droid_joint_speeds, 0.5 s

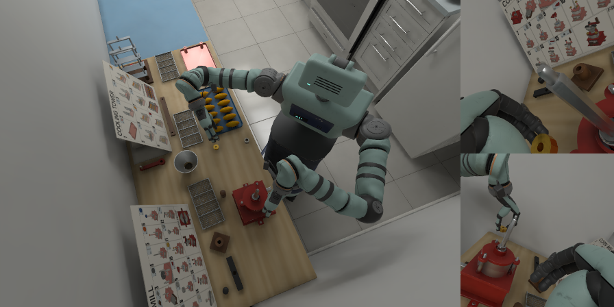R joints 39 79 19 113 145 -96 38, 440 -274 260, -6 42 -91, 74 62 24, 47, tips 13 10 105, 18 69 105, 3 69 106. L joints 102 41 -55 103 108 -134 132, 553 34 182, 0 0 -100, -99 -13 0, 19, tips 13 -23 105, 17 -55 105, 4 -55 106. Torso joints 147. Base. Camera 743 21 1047, -31 -24 -92, -55 83 -3

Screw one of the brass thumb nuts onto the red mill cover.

[0.00, 0.00, 0.01, 0.00, 0.00, 0.00, 0.00, 0.42, 0.000, 0.000, 0.000, 0.000, 0.000, 0.000, 0.000, 0.000, 0.000, -0.04, -0.02, -0.08, 0.06, -0.06, 0.03, 0.11, 0.94, 0.000, 0.000, 0.000, 0.000, 0.000, 0.000, 0.000, 0.000, 0.000, 0.000, 0.000, 0.000, 0.000]
